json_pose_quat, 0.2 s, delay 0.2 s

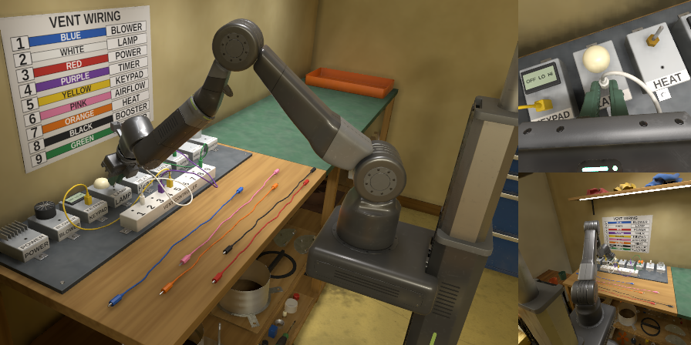R 774 101 86, 56 -16 -82, -27 -96 0, 12. Base. Camera -54 988 695, 35 -83 -43, -90 -42 7
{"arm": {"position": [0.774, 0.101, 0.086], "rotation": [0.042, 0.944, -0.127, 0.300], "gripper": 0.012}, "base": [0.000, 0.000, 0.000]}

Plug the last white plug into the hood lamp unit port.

{"arm": {"position": [0.774, 0.101, 0.079], "rotation": [0.041, 0.943, -0.128, 0.306], "gripper": 0.000}}
